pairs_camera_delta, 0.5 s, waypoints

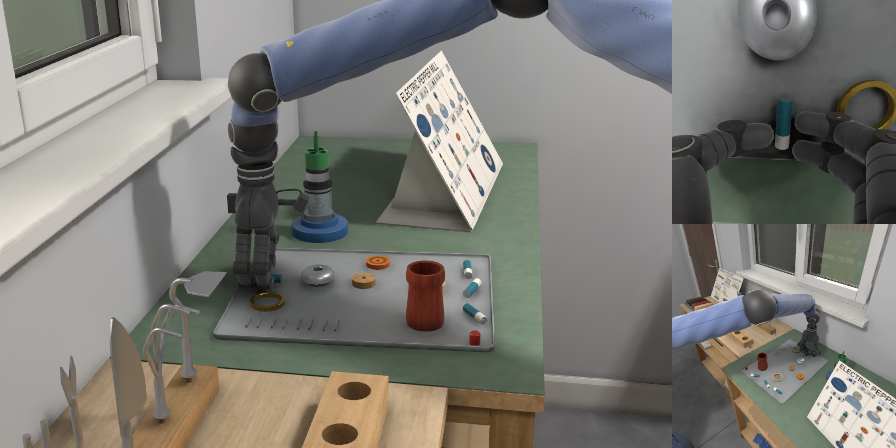R -126 95 1486, 2 93 37, -15 37 -92, 18, tips 0 -21 159, 15 19 160, -15 20 160. Base. Camera 647, -3 -93 -37

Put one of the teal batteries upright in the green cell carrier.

position x=+0 y=+0 z=+0 grip=-14 thumb thumb_x=+0 thumb_y=+6 thumb_z=+0 index index_x=+0 index_y=-8 index_z=+0 middle middle_x=+0 middle_y=-8 middle_z=+0
